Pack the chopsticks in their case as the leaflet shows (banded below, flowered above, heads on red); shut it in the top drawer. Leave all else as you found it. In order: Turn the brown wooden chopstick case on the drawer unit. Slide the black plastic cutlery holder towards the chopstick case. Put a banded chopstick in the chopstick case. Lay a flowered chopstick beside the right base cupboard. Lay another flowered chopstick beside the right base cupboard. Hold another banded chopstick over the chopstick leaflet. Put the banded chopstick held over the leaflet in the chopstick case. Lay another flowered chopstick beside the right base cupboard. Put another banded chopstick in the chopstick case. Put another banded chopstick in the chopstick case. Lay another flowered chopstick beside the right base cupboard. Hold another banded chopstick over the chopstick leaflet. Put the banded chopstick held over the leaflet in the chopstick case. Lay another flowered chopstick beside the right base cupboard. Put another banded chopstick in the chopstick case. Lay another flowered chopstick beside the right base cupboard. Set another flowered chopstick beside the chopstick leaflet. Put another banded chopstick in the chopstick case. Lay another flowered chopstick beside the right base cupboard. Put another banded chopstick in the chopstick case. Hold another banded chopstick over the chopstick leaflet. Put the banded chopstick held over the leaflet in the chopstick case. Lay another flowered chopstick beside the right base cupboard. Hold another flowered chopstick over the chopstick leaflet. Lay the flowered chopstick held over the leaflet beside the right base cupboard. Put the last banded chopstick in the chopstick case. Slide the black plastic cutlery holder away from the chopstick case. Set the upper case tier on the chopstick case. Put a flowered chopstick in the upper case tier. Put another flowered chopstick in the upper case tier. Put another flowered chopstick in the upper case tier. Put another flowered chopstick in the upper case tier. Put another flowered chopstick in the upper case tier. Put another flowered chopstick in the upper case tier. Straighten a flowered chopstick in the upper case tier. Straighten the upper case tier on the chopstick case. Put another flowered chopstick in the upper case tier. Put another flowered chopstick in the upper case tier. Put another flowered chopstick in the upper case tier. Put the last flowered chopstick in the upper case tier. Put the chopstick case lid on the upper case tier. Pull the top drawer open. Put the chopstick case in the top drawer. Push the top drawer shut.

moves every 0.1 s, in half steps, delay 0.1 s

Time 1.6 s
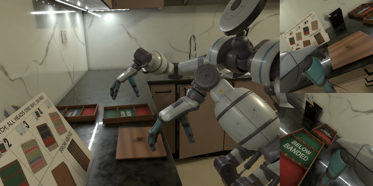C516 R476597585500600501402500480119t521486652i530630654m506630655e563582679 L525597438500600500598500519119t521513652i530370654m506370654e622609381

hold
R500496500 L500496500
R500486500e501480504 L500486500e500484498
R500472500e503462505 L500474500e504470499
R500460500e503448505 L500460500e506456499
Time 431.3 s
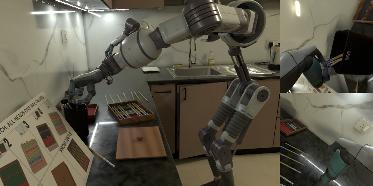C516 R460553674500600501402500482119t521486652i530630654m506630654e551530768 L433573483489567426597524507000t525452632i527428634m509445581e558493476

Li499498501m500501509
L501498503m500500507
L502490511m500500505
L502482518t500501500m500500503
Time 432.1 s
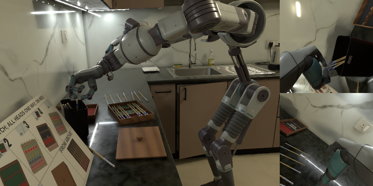C516 R460553674500600501402500482119t521486652i530630654m506630654e551531768 L433568488489567426597525507002t525458633i527425635m509446592e557490477

L501488510
hold
hold
hold
L506470480500498500500
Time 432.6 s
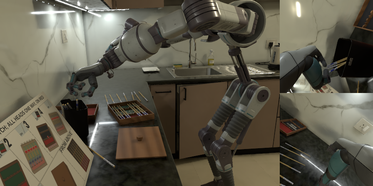C516 R460553674500600501402500482119t521486652i530630654m506630654e551531768 L433566489489567427597524507002t525458633i527425635m509446592e557489477

L514438459500496500500
L520420446500494500500e541460474
L523426446e543464473
L521430442500496500500e543472473
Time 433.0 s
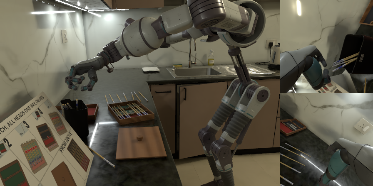C516 R460553674500600501402500482119t521486652i530630654m506630654e551531768 L436557483490567426597524509002t525458633i527425635m509446592e562485473

L521438438502494501500e543480473
L518450443e539484477
L515462450502496501500e534486481
L514476464
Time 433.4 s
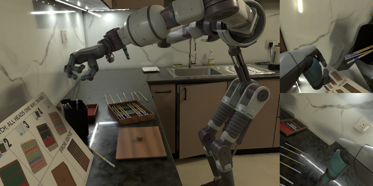C516 R460553674500600501402500482119t521486652i530630654m506630654e551530768 L440543471492567426596525512002t525458633i527425635m509446592e571479468

L510482473
L505486484500498500500
L502494489
hold
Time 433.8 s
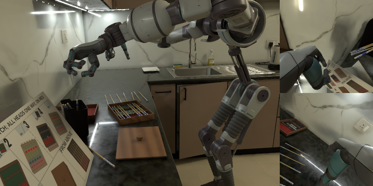C516 R460553674500600501402500482119t521486652i530630654m506630654e551531768 L443539465493568427596525514002t525458633i527425635m509446592e576478465

hold
hold
L487522520503492492500
L469544540505484484500
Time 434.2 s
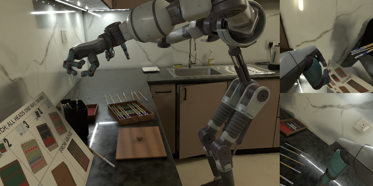C516 R460553674500600501402500482119t521486652i530630654m506630654e551531768 L443539464493568427596525514002t525458633i527425635m509446592e576478465

L458556554508482481500e409502563
L458554554508482481500
L466542545505484484500
L477538535506486487500
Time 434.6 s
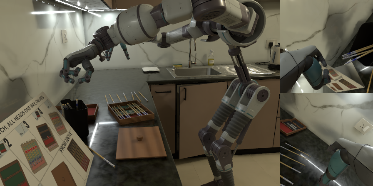C516 R459553674500600501402501482119t521486652i530630654m506630654e551530768 L436549473510571430596513527002t525458633i527425635m509446592e560479476

L483524522504490493500
L487518516503494495500
L492510509
L496506507501498498500
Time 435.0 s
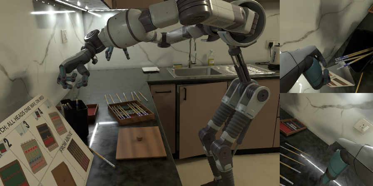C516 R460553674500600501402500482119t521486652i530630654m506630654e551530768 L433555479520572434594505534002t525458633i527425635m509446592e550483484

L499502502
hold
hold
hold
hold
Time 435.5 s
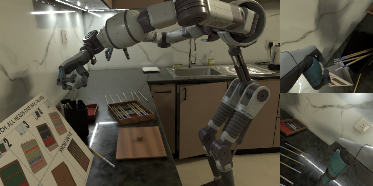C516 R460553674500600501402500482119t521486652i530630654m506630654e551530768 L432556480522572434593504535002t525458633i527425635m509446592e549483485

L504508505495512508500t499499500i500501500
L508514510491524518500t500497499i501503499m500500498
L512520510489530524500t500499500i500501500m499500501e545504456
L513518509488530526500e543506459
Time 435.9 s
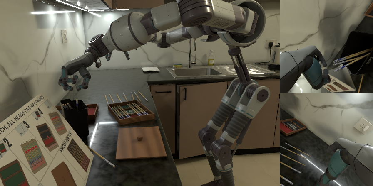C516 R460553674500600501402501482119t521486652i530630654m506630654e551530768 L432558481509570430596513525000t524456633i527427635m509446591e552484482

L512522510489530524500
L510522511489530524500
L511522509489530524500
L512524508489530524500
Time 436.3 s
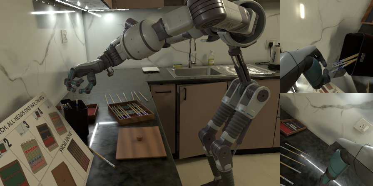C516 R460553674500600501402500482119t521486652i530630654m506630654e551531768 L433561483482563425595531503000t524457633i527426635m508446593e561486474

L512522508489532524500
L511522509488532526500e546552466
L510522507488530526500e548558467
L510524507488530526500
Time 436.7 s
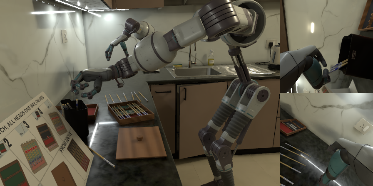C516 R460553674500600501402500482119t521486652i530630654m506630654e551531768 L435565485456552427587546480000t524457633i527426635m508446593e570494467

L508524505488532526500
L508522505488532526500
L506522502489528521500
L501522498491524518500
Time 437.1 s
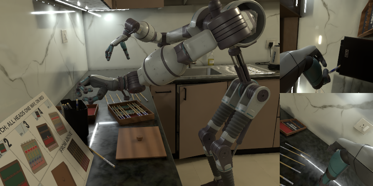C516 R460553674500600501402500482119t521486652i530630654m506630654e551531768 L435568487433537435571557459000t524457633i527426635m508446593e578504462

L491520492494516513500e503516499
L484516485
L480512483
L481510481
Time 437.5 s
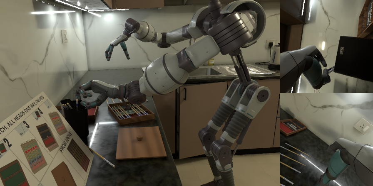C516 R460553674500600501402500482119t521486652i530630654m506630654e551531768 L433572485425530440563560451000t524457633i527426635m508446593e579508461

L489508488
hold
hold
L500498500
hold
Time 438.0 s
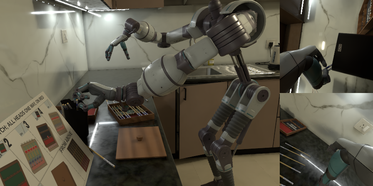C516 R460553674500600501402500482119t521486652i530630654m506630654e551531768 L431573483425530440563560451000t524457633i527426635m508446593e577509462

hold
Lt500498500i501504500
Lt500496500i501505500
hold
Lt500496500i500505500
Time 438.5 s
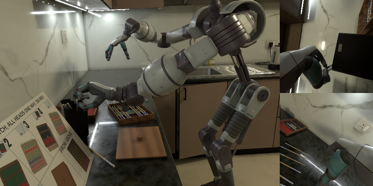C516 R460553674500600501402500482119t521486652i530630654m506630654e551531768 L431573483425530440563560451000t524454633i528430636m508446593e577509462

Lt500497500i500504500
Lt500501500i500501500
Lt500499498i500502498m500500498
Lt500498498m501501496
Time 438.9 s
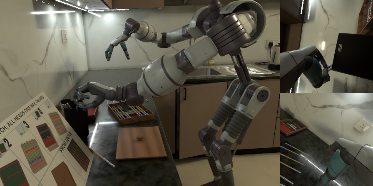C516 R460553674500600501402500482119t521486652i530630654m506630654e551531768 L431573483425530440563560451000t524453634i527432636m508446593e577509462

Lt500496498i500503498
Lm500500496
Lm500500496
Lm500500496
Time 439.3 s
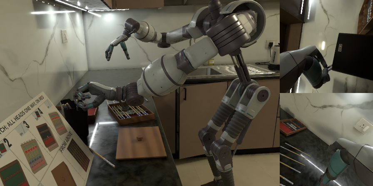C516 R460553674500600501402500482119t521486652i530630654m506630654e551531768 L431573483425530440563560451000t524453633i527432635m509446588e577509462

Lm500500496
L502494497
L506484487m500500497
L510472478
